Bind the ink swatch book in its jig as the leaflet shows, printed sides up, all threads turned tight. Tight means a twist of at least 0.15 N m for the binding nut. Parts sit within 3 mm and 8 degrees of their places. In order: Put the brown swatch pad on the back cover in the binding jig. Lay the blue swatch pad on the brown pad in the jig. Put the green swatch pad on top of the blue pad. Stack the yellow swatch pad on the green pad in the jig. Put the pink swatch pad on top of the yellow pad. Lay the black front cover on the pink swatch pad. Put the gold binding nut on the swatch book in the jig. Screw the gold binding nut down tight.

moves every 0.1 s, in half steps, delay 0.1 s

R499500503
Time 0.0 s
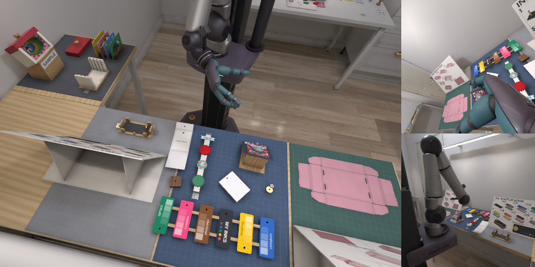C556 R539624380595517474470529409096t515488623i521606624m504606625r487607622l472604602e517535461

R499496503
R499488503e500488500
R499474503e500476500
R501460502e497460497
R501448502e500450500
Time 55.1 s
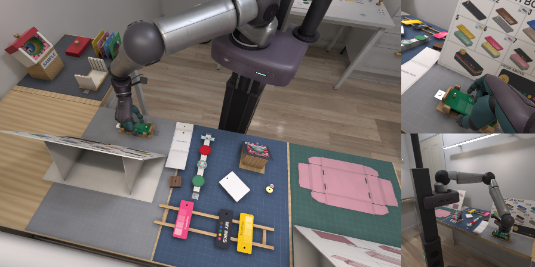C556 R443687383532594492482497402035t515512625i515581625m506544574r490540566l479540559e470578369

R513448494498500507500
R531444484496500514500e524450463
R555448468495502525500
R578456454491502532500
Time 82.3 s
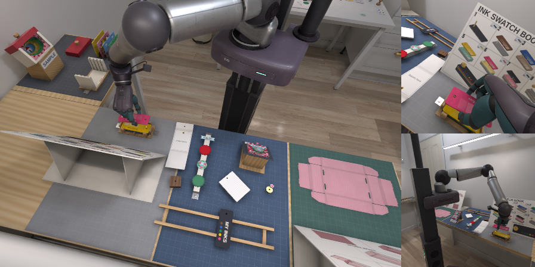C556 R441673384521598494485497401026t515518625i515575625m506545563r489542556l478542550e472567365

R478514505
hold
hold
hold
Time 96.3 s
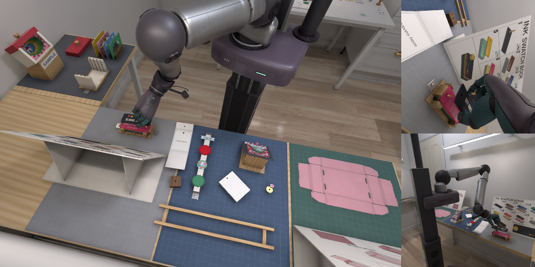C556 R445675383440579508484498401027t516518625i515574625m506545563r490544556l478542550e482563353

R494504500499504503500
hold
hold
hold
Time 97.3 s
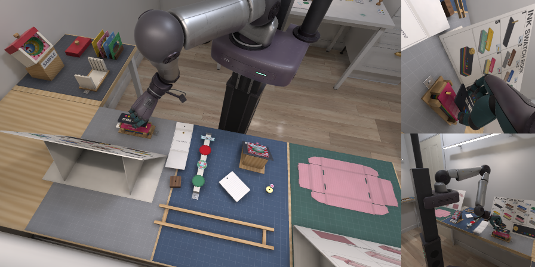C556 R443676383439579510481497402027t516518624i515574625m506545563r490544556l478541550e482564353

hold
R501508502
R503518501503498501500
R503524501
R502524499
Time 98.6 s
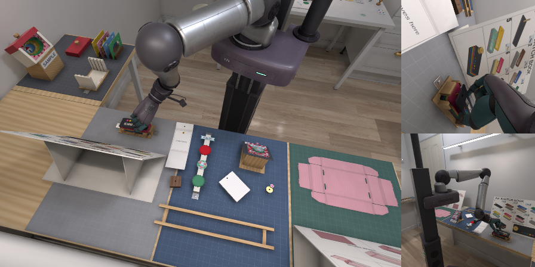C556 R443683383439578510482498402027t514518625i515574625m506545563r490544556l478541550e481570354

R503500501
hold
hold
R503500501
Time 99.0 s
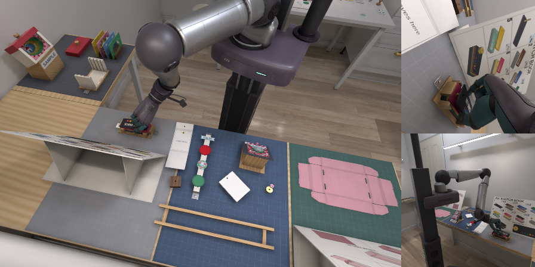C556 R443683383439578510482498402027t514518625i515574625m506545563r490544556l478541550e481571354

R504500501
R503500503
Rt502511498
R499500504
R497500503
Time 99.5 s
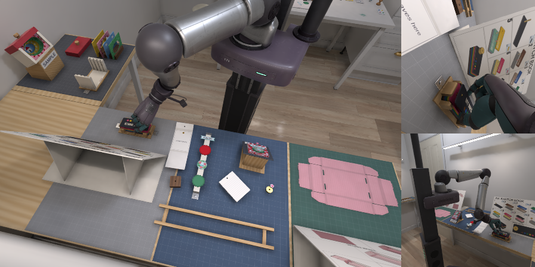C556 R444683383439578510482498402027t515518625i515574625m506545563r490544556l478541550e481571354

R497500499
hold
R501498497
R504498499
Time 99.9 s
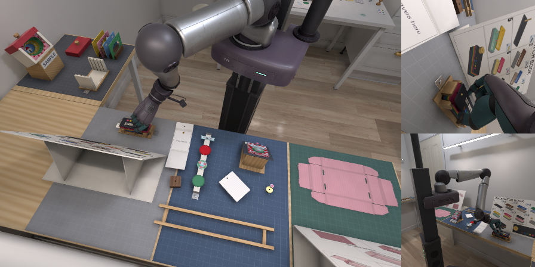C556 R443683383439578510482498402027t516518624i515574625m506545563r490544556l478541550e481571354

hold
R505500503
Rt500510499i501490499
R501500504
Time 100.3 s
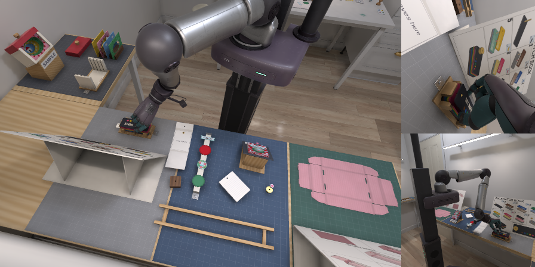C556 R444683383439578510482498402027t516518624i515574625m506545563r490544556l478542550e481571354

R499498503
hold
hold
hold
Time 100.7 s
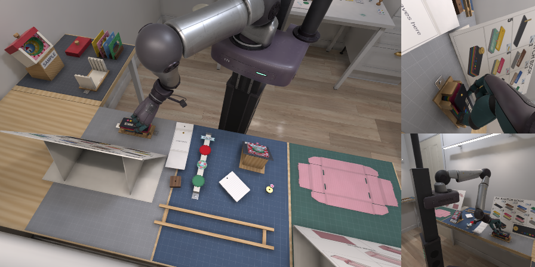C556 R443683383439578510482498402027t515518625i515574626m506545563r490544556l478541550e481571354

R503504501
R503506501
R503510501
R501508502t500508499i501492499
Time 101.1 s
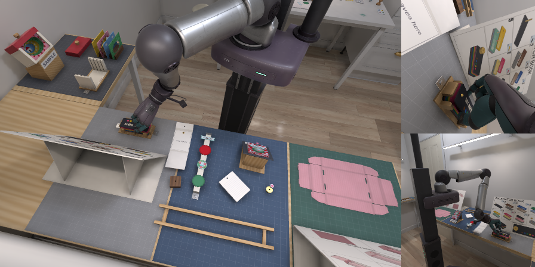C556 R444684383439578510482498402027t515518625i515574626m506545563r490544556l478541550e481572354

R501506502t500503500i500497500
Rt500499500i500501500
Rt500497500i500503500
Rt500495500i500505500
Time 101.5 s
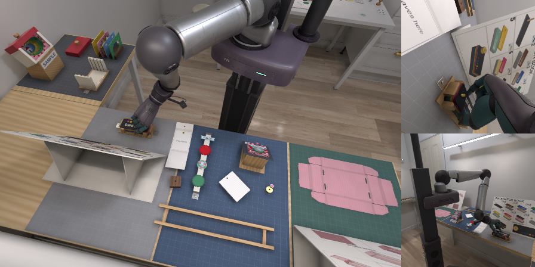C556 R443685383439578510482498402029t515516625i515576626m506545563r490544556l478541550e481572354

Rt500494500i500506500m500499505r500498504l501499503
Rt500497500i500504500m500498507l500499503
Rm500498508r500498507l501498506
Rt500501500m500500506r500499504l500499503
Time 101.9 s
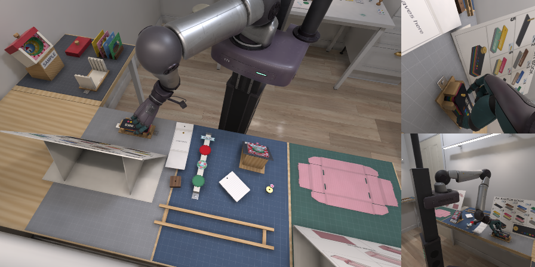C556 R443685383439578510482498402036t515512625i515581626m506543568r490542559l478540553e481572354

Rm500501504
Rm500501503r500500502l500500502
hold
Rr500500502
Rr500500502l501500502
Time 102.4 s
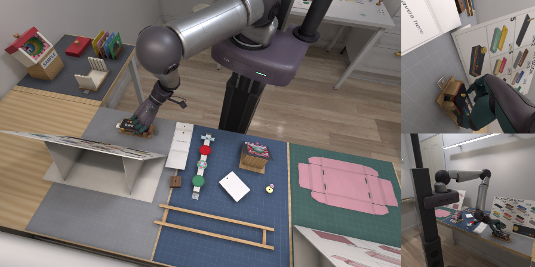C556 R443685383439578510482498402035t515512625i515581626m506544574r490541564l478539558e481572354

hold
Ri500501500m500500501
Rt500494501i501507501m499501512
Rt500486501i505515501m498513534
Rt500479499i505521499m499544548r500499501
Rt500481497i506514498m501558538
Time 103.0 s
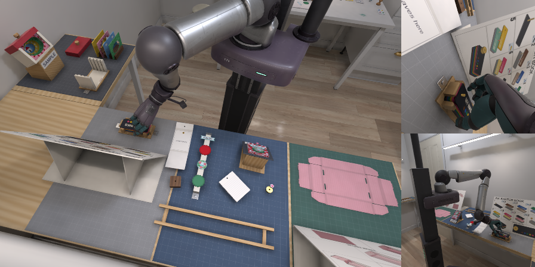C556 R443685383439578510482498402061t515499626i519596627m505555608r490541566l479539559e481572354

Ri505510497m502544517
Ri503505499m502525502
Rm500511499
Rm500507500
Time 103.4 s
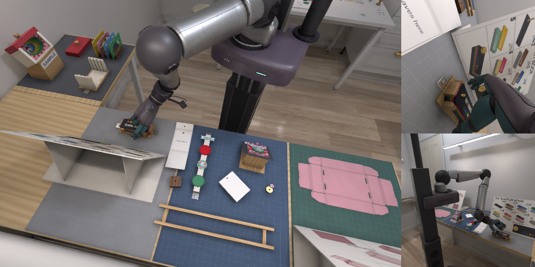C556 R443685383439578510482498402096t515488623i523606624m506603625r490540566l479539559e481572354

hold
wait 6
R503498501t500502501i500498501m500499500
R503486501t500518502i500484502m500488500e506492494
R504472499t500517502i500485501e511476488
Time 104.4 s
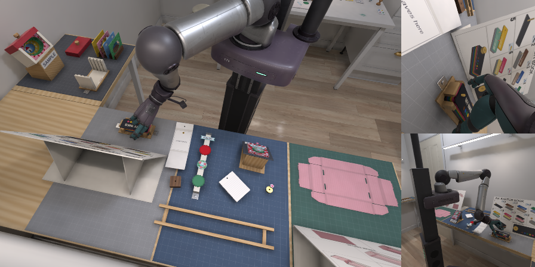C556 R444685383439578510482498402096t515491624i523602625m506604625r490540566l479539559e481572354

R514460491499494496500i500488500m500488500
R530454482498488492500t500508499i500492499m500488500
R555456463496476489500t500510500i500489500m500488500
R578458448493466485500t500513500i500488500m500488500
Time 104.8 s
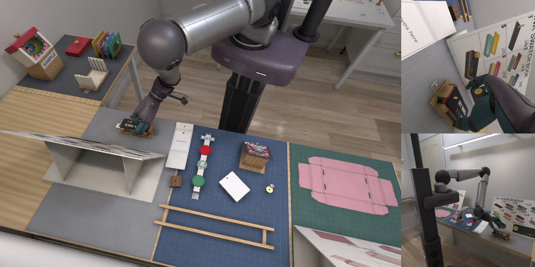C556 R446679381440580507486498401067t515507625i523588625m506589625r490540566l479539559e483568352

R596464433491456484500t500511500i500489500m500488500
R605466427487452485500t500502500i500499500m500499500r500500499
R609470421486448488500t501506499i500497500m500496499r500500497l500500498
R608470417484448490500t500499500i500499500m500499500r499500500l500500501
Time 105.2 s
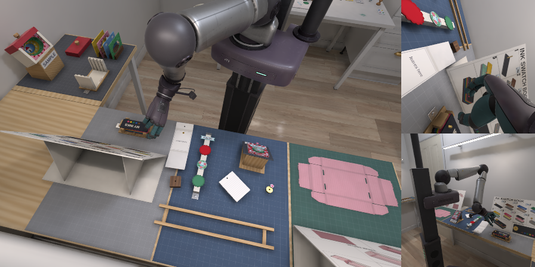C556 R464672367448585487513492401046t515517625i523578626m506579625r490540565l479539559e490561347

R607472415487448492500t500504499i500496499m500495499r500500499l500499500e559486460
R608474413491448492500t499500500i500498500m500497500r500500501l500500501e572478456
R610476410496448493500t500503500i500498500m500499500e586470453
R612478411498450494500t500499500i500501500r500500501e592462458
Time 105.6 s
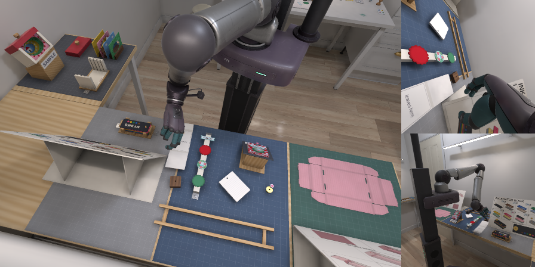C556 R480669354457585470537486408040t515520624i523574625m506575625r490540565l479539559e497559342

R618482416499452492500i501500500m500499500e593462464
R622488423499456490500e591468469
R629494429498460488500e589472471
R633500436498464488500
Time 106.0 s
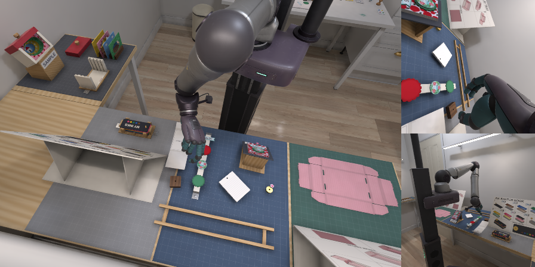C556 R500666339471587460560484421040t515519624i524574625m506574625r490540566l479539559e513553335

R639504441503470484500
R641510448509474482500
R641514455517482480500
R640516459523488480500
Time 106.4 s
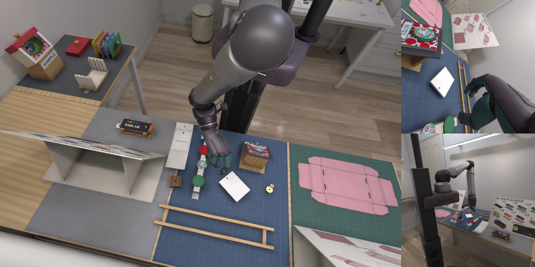C556 R526668328487590459571480433040t515519624i524574625m506574625r490540566l479539559e530548331

R640520464529494480500e589462503
R638520466532496483500e588464507
R635524469536498486500e585468510
R629524471537500490500e578472513
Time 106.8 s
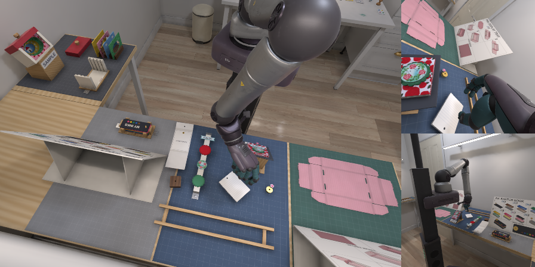C556 R549672322497597476571485432040t515519624i524574625m506574625r490540566l479539559e544542332

R622528475535500493500
R611530479534500495500
R587530485527500500500
R561526489519500500500
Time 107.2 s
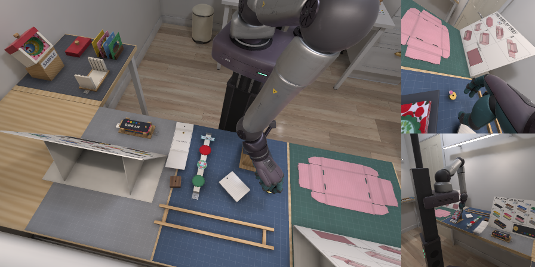C556 R568677319500600495571497430040t515519624i524574625m506574625r490540566l479539559e554539334

R534516495511500501500
R515508500
hold
hold
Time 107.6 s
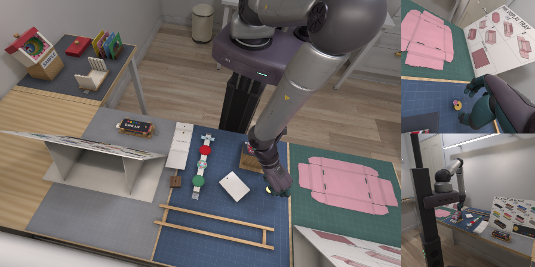C556 R572680318500600500571500430040t515519624i524574625m506574625r490540566l479539559e556540334

hold
hold
hold
R497498503
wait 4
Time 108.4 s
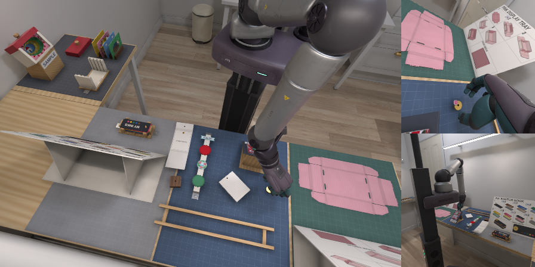C556 R572679318500600500571500430040t515519624i524574625m506574625r490540566l479539559e556540333

R499510503500504500500t500502500i499499500
R500524500500508500500t500506500i499497500m500497500r500501498l500500499
R500536500500510500500t500501500i500499500m500499500r500501500l500500501
R500540500t500505500i500497500m500497500r500500499l500500499
R501538502t500501500i500499500m500499500r500500501l500500501
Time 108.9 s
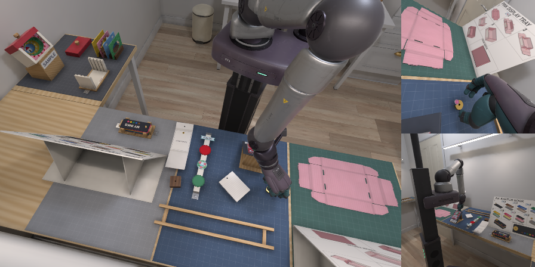C556 R572683318500600500569500427035t515523624i523572625m506572625r490541565l478539559e557544332

R501534502t500506499i500497499m500498499r500500499l501500499
R499526503t500501500i500499500m500499500r500500501l501500501
R499518503t500498500
R499510503t500497501m500500501l500500501
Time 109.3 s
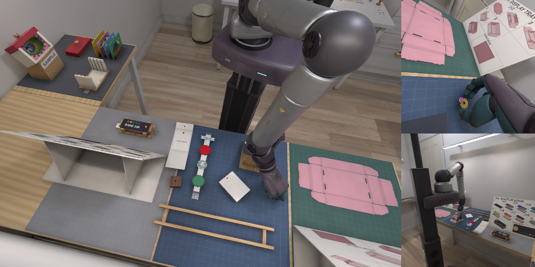C556 R572689318500600500568500426030t515526624i524570625m506571625r490540565l479539559e557550330

R499504503500502500500
hold
hold
hold
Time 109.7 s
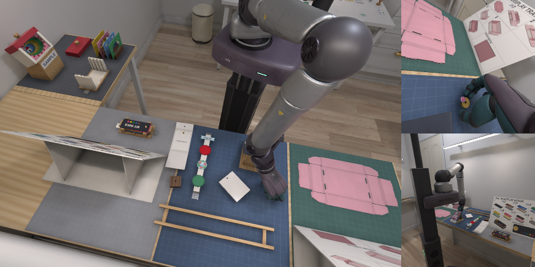C556 R572690318500600500567500426033t515523625i524570625m506571625r490540566l479539560e557551330

Rt500513500i500489500m500488500
hold
Rt500512500i500488500m500488500
Rt501504498i499499499m500499499l500500499
Rt501509496i499498498m500499497r500500497l500500498
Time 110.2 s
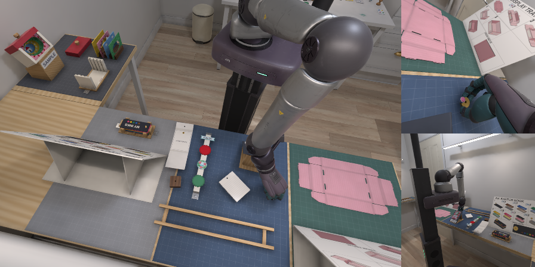C556 R572690318500600500567500426017t514530626i524562626m506561627r490540566l479539560e557551330

Rt502512496i499497498m500498497l501500497
Rt501510497
Rt501509498i499494499m500495499r500500497l501501497
hold
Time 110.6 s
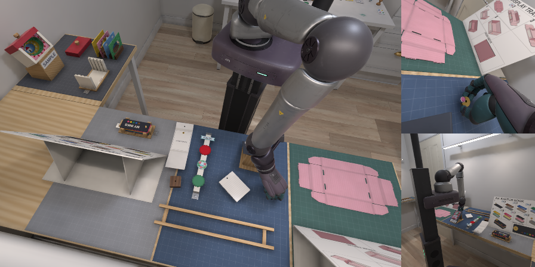C556 R572690318500600500567500426016t515532624i524564625m506563625r490540563l479539557e558551330

R498498501i499493498r500500497l500500498
Rr500500497l500500498
hold
R498498501t501510497i498495498r500500497l500501498
